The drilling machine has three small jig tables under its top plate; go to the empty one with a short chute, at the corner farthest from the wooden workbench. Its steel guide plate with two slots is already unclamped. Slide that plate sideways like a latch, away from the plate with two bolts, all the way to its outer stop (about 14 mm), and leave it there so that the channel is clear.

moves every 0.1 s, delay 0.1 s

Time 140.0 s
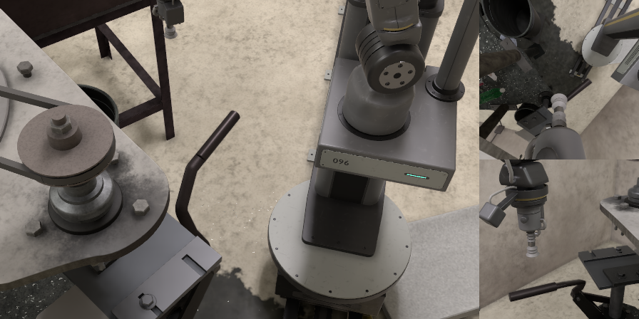C551 R471684475498600501593501538040e559624482

hold
R500501497499499501500
R501503494498499503500
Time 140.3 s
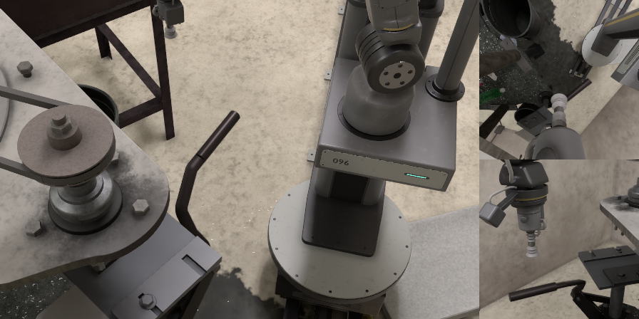C551 R471684475498600501592501538040e559624482

R504505487497498505500
R506508479496496507500
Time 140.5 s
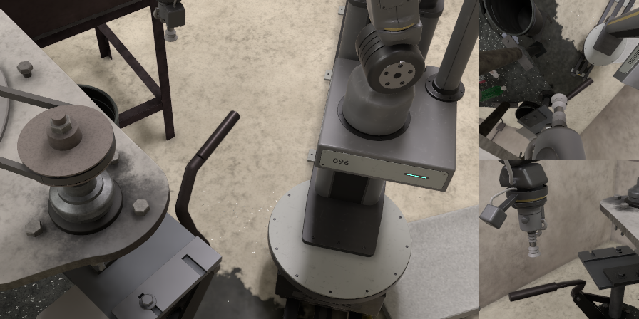C551 R472685473495600499592505539040e560623482

R508511470496495509500
R510513463496495510500
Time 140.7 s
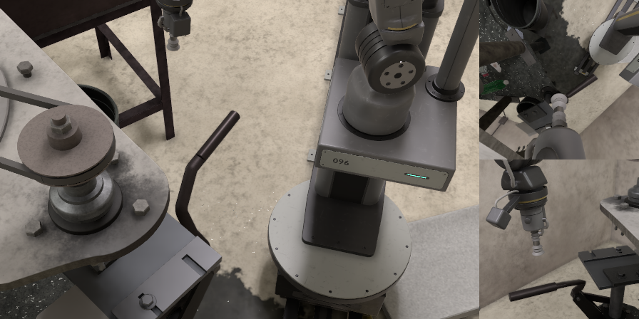C551 R473687467490599495590511542040e563623482

R512515458495494510500
R513515456495494509500
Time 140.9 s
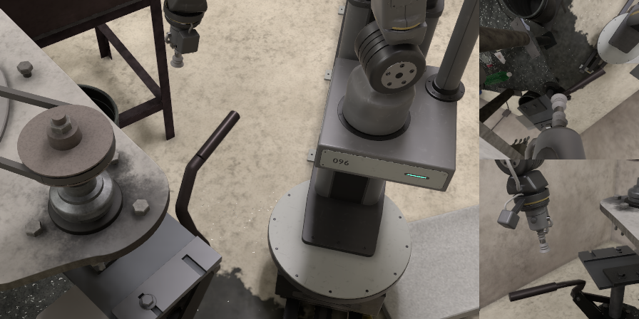C551 R475689461484598493588518544040e567622482

R513514455496494509500
R514515455497494510500
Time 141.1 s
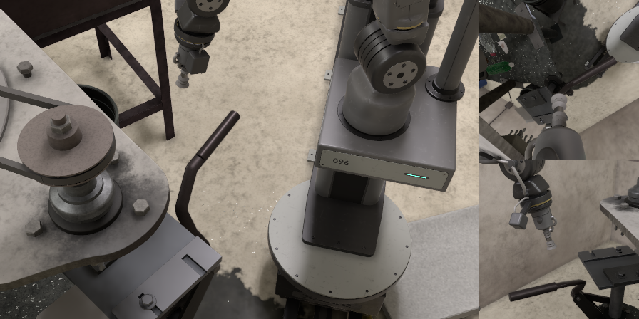C551 R478694449476596487583527548040e570622481

R514515456497493510500
R514514455497493509500
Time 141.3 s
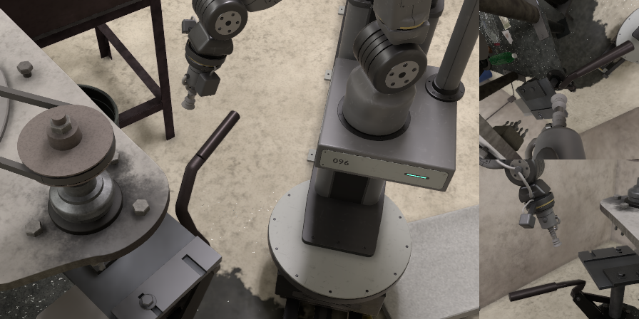C551 R481697439469594484578535552040e571622481

R513515455498492509500
R513516456499492508500
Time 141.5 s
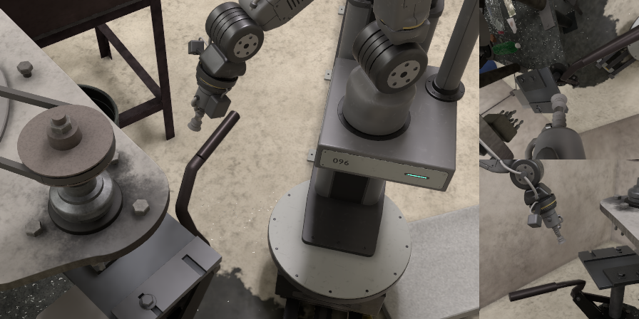C551 R484699431465592481574539554040e572622480

R512516456500491507500
R511517455501490507500
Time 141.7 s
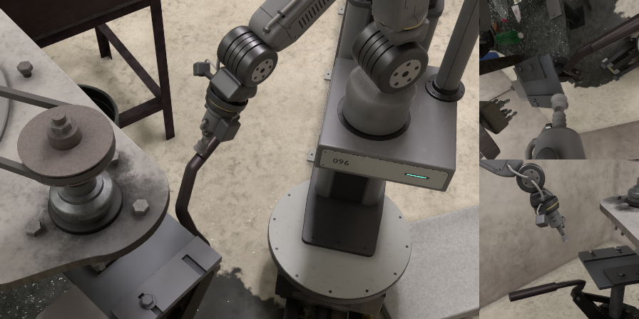C551 R487704419460589478566545560040e570622478

R510517456503490505500
R508518459504490503500
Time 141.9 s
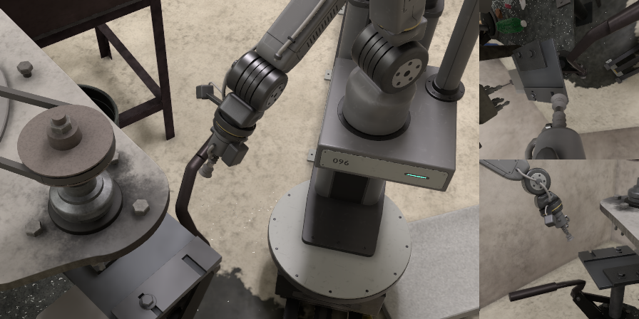C551 R489708409457587476559547565040e567623475

R505518464505490501500
R502518470506490498500
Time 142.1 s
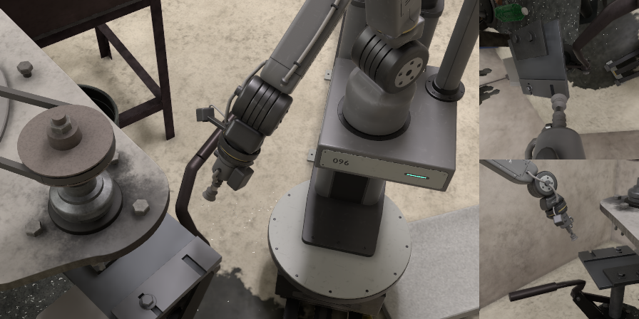C551 R491711402457587476555546570040e562624470

R499516477506491497500
R496514483505493497500
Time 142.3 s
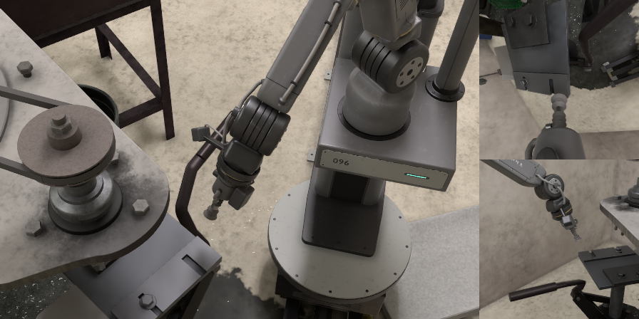C551 R491716393461589477549541577040e557626466

R496510489504496497500
R497507494502497498500
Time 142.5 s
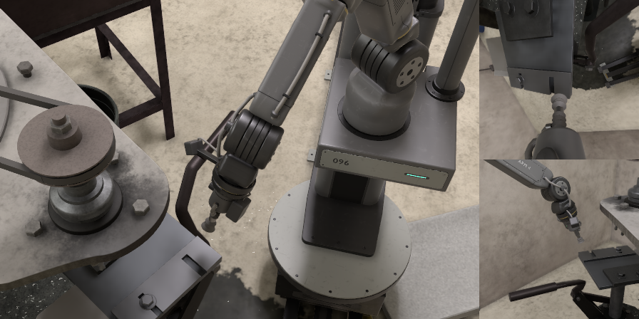C551 R490718390464591479546537581040e553629462

R498504497501498499500
R499502499
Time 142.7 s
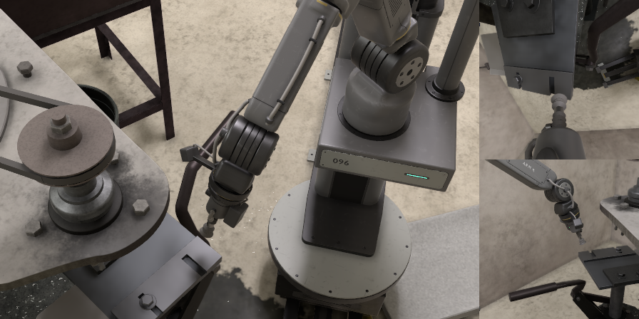C551 R489720389466592480545535582040e550630461

hold
hold
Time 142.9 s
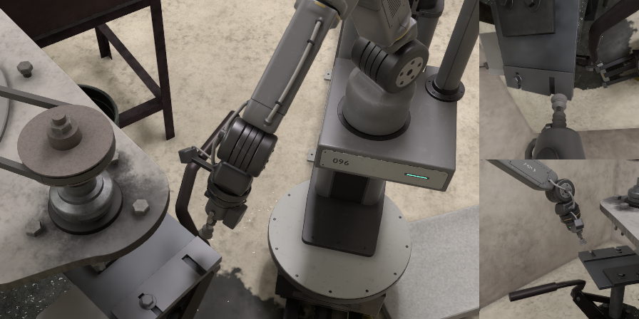C551 R489720389466592480545534583040e550630460

R500500500
R500503499501500498500
R500506498503500496500e488505498
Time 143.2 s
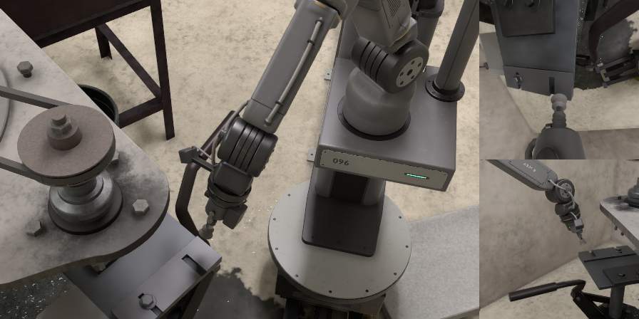C551 R489720389466592480545534583040e550630460

R499510497504500493500e483509496
R499514496505500491500
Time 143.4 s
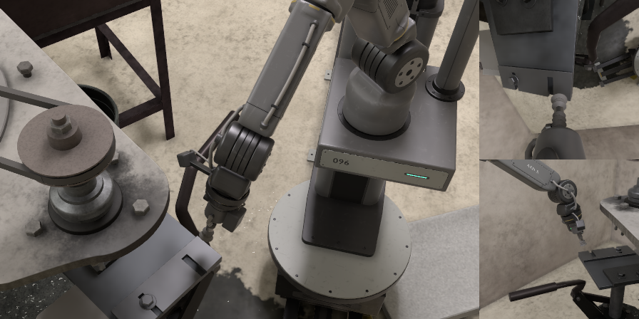C551 R489722388470594483546530584040e547631460

R499514495506500491500
R499513496505500491460
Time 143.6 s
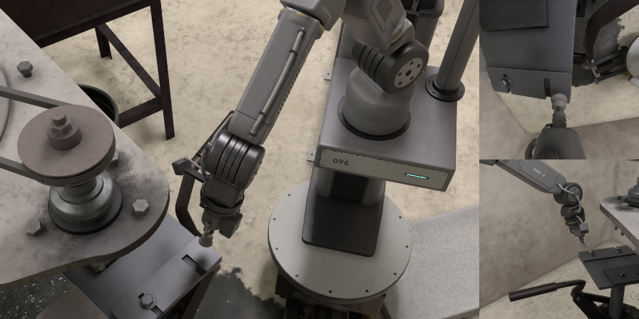C551 R489725387477596487548523585040e543634458

R499512497504499493500
R499511498504499494500
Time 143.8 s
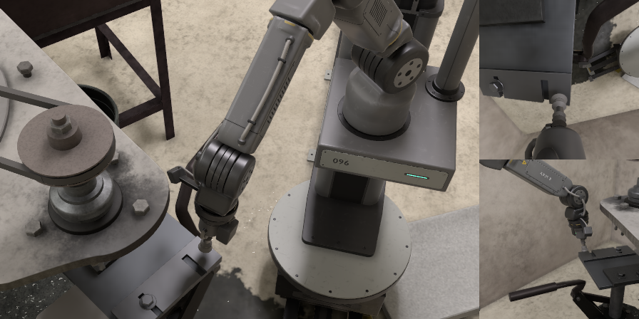C551 R489728386484598490549517585040e539637456

R499509498
R499508499501500499500
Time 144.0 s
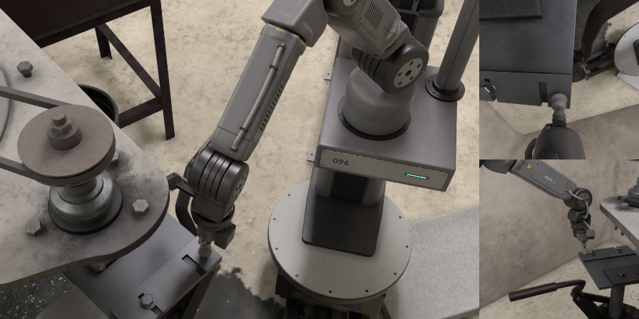C551 R489730386487599492549513586000e537639455

R500506499
R499504499
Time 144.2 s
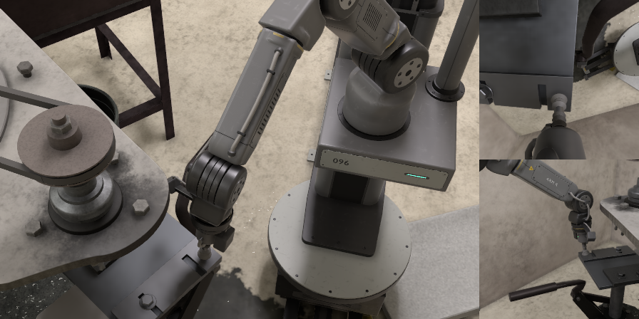C551 R488732386488599493549512586000e536640454

R499503500
hold
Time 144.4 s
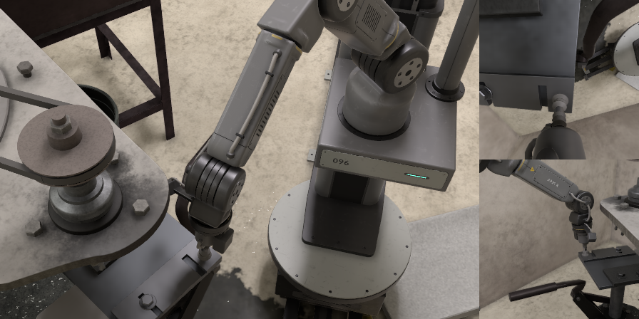C551 R488732385488599493549512586000e535641453

hold
R502502499
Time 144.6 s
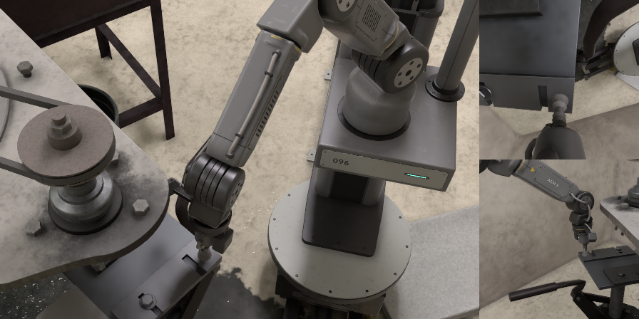C551 R488732385488599493549512586000e535641453

R504502497
R506502496
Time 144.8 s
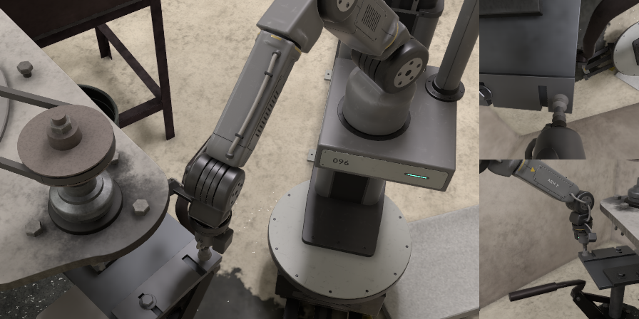C551 R488732385489599493549512586000e535641453

R507502495
R507502495
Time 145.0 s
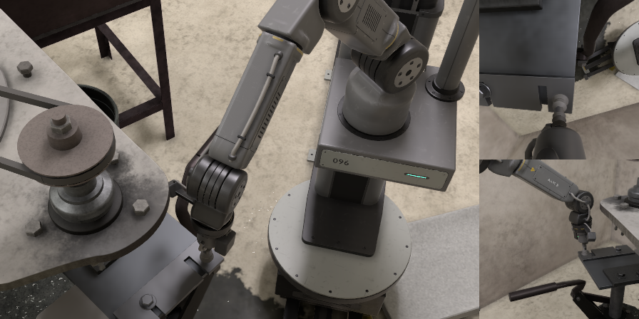C551 R489732384488599493549512586000e535641453

R507501495
R506501496
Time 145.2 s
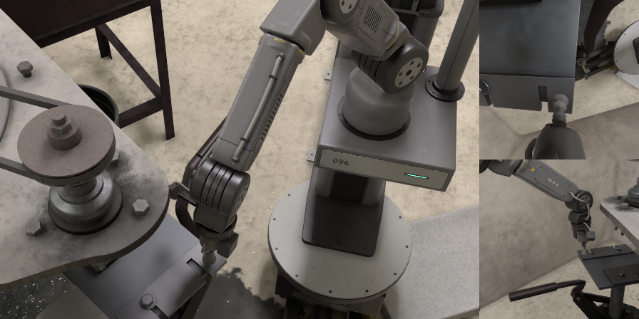C551 R490732383488599493549512586000e536641452

R505501497
hold
hold
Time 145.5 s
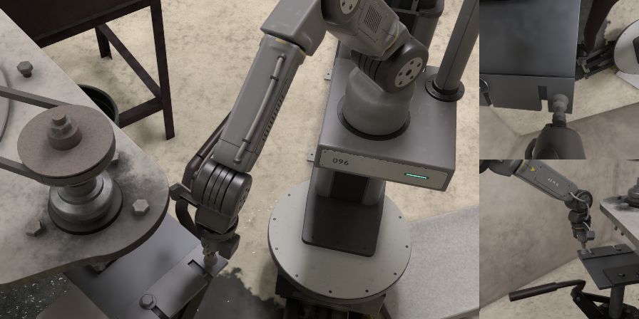C551 R491732383488599493549511586000e536641452

R504501497499500500530
hold
hold
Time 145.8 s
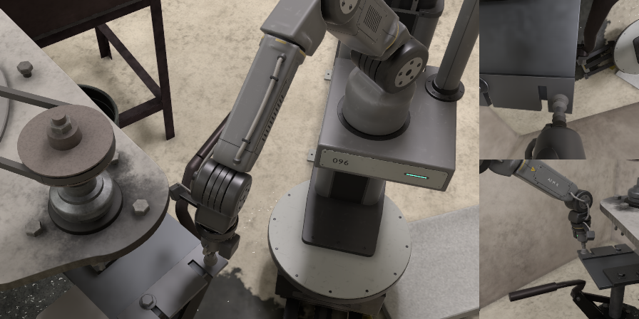C551 R491732383489599493549511586000e536641452

hold
hold
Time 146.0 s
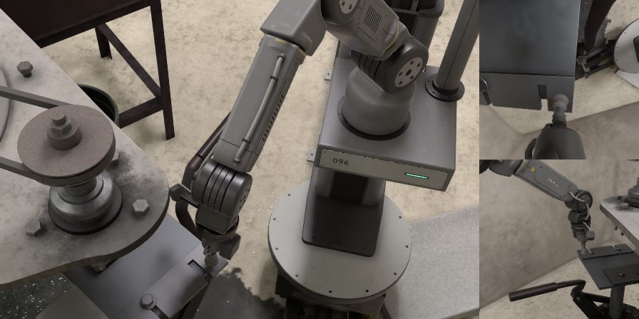C551 R491732383489599493549512586040e536641452

hold
R500499500500500501500
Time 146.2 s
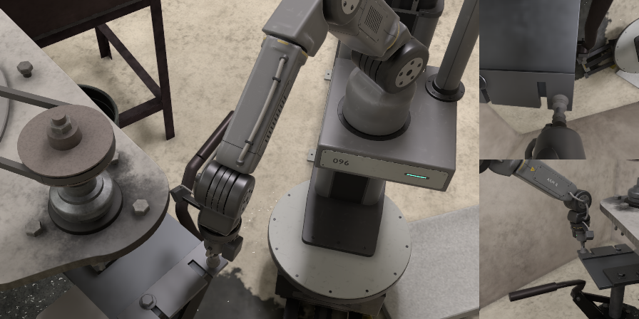C551 R492733382489599493549512586040e536641452

R501496500499500502500
R501490501498501504500
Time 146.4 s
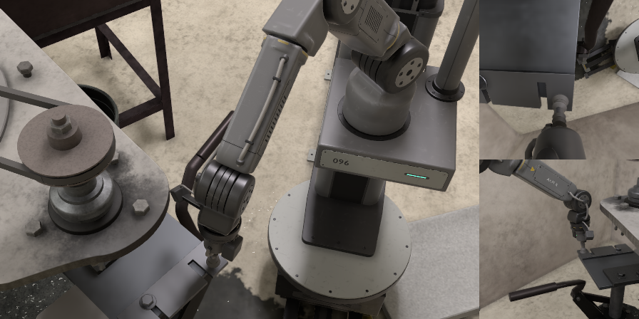C551 R492732382488599493549512586040e536641452

R502483501497501505500
R506477502495500507500
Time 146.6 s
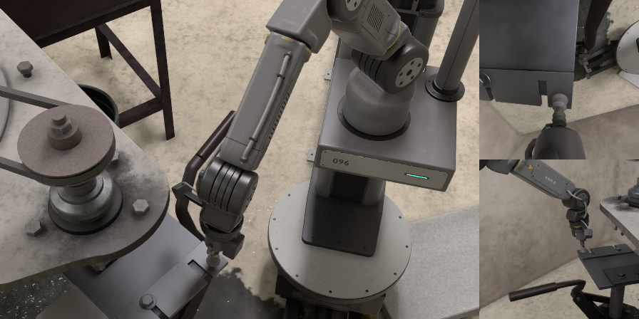C551 R492730382485599491549515586040e538639452

R511473504494499510500
R514472506493500511500
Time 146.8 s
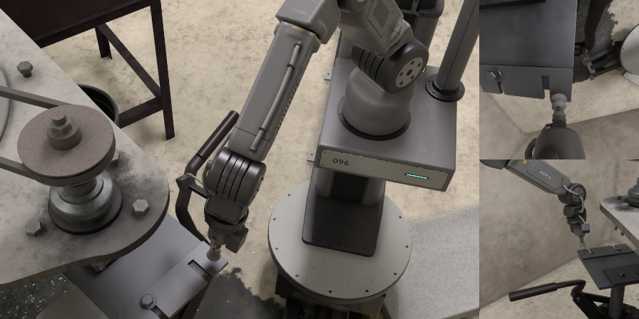C551 R493725383480597488548521585040e542636455

R516474507493500510500
R515478507495500509500
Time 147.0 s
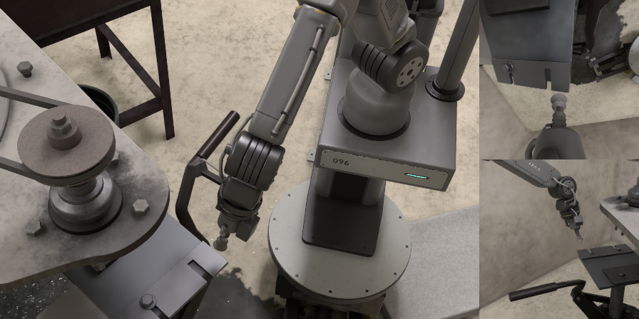C551 R496719384472594483546529584040e549631459

R513483506496500507500
R510489504497500505500
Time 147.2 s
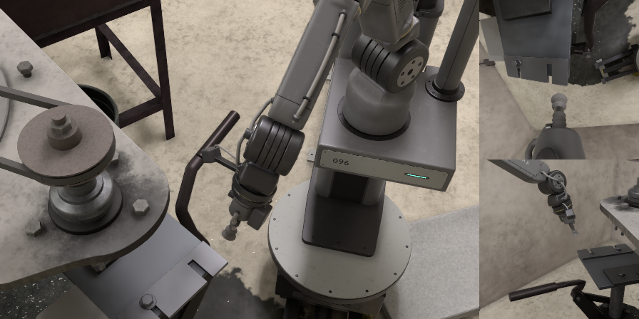C551 R500714386465591479544536582040e556627463

R507493503498500504500
R504496501499500502500
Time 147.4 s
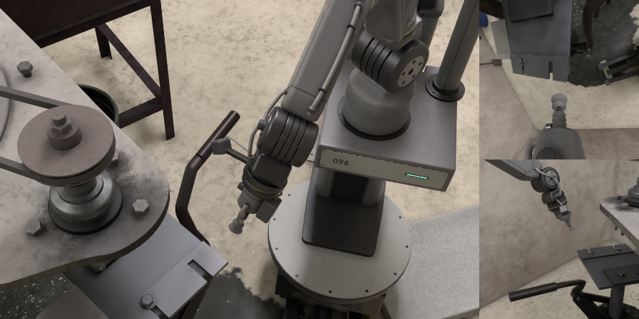C551 R502712386462590477542539582040e560626465

hold
R500500500
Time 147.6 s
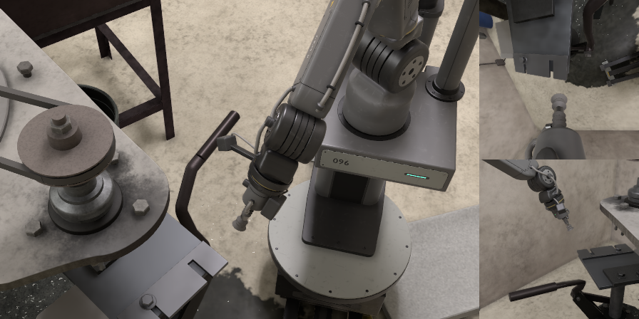C551 R503710387460588475541542581040e561625466

hold
hold
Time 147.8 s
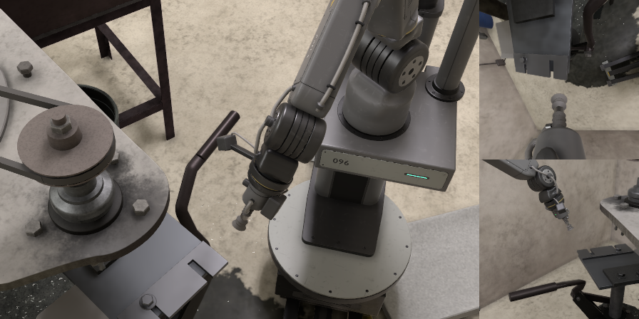C551 R503710387460588475541541581040e561625466

hold
hold
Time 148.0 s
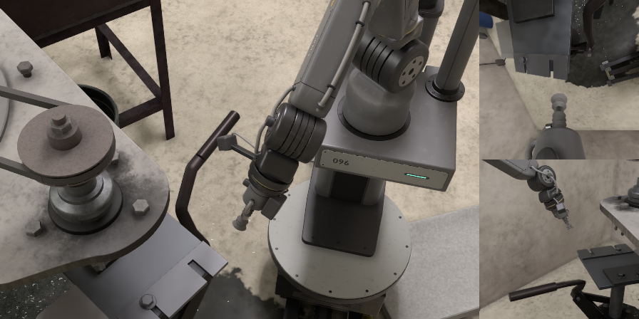C551 R503710387460588475541541581040e561625466

hold
hold
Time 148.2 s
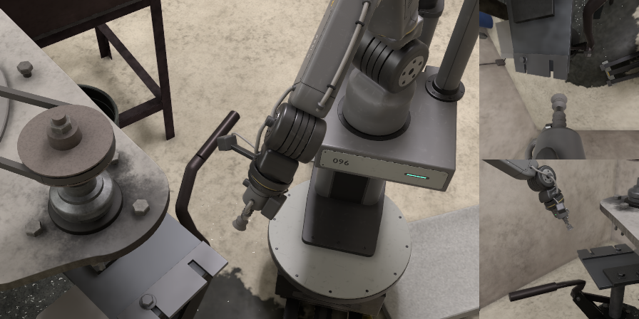C551 R503710387460588475541541581040e561625466

hold
hold
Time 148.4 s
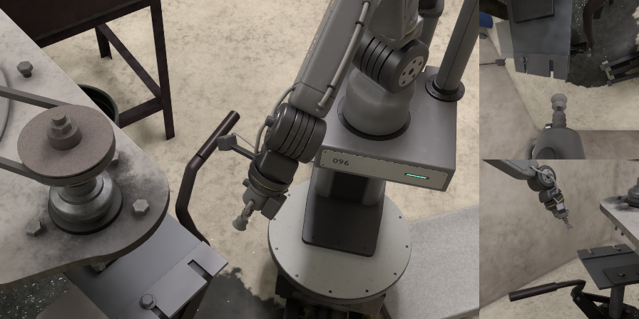C551 R503710387460588475541541581040e561625466

done
